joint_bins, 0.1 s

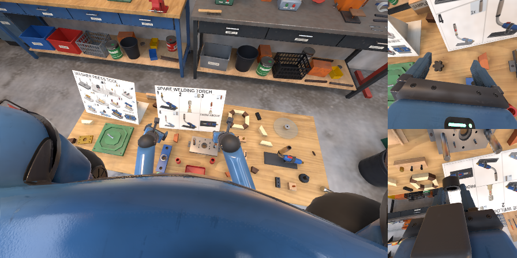R joints -27 -15 123 -9 -75 -159, 430 -73 196, 55 11 -83, -12 99 5, 38. L joints 11 -24 117 0 -53 150, 422 282 138, 63 13 -76, -21 -92 -33, 94. Torso joints 832. Base. Camera 91 10 916, 43 7 -90, 17 -99 0

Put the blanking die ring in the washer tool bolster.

117 128 119 123 141 129 2 128 128 128 128 128 128 255 128 128 128 128
